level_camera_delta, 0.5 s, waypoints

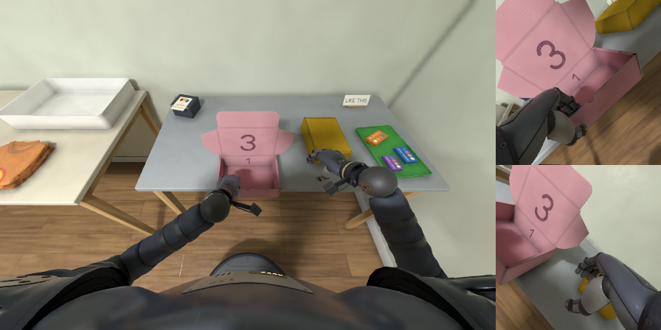R 243 501 332, -8 96 26, -30 -27 92, 53, tips 15 12 125, 21 80 126, 4 80 126, -12 81 122, -27 83 110. L -48 580 276, 0 99 14, -18 14 -97, 15, tips 15 -31 124, 21 -62 125, 4 -59 125, -13 -57 122, -28 -58 110. Base. Head 0 55. Camera 1392, 0 82 57, 100 0 0

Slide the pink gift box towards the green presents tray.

R500500500500500500499t500500500i500500500m500500500r499500500l500500500 L500500500500500500490t500489498i499504499m500506499r500502500l501501500 B500500500
